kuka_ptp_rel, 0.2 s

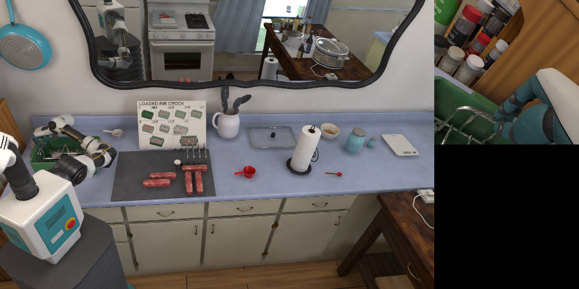R joints 18 53 92 79 -60 -31, 535 -430 139, 27 15 -95, 83 47 31, 1, tips 15 37 125, 23 52 126, 6 56 126, -10 41 60, -21 40 54. Torso joints 446. Base. Camera -770 339 1312, 25 -70 -66, -91 -40 7

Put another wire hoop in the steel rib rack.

PTP_REL {A1 -0.10, A2 -0.05, A3 0.02, A4 -0.04, A5 0.09, A6 -0.04}
GRIP(0.0)
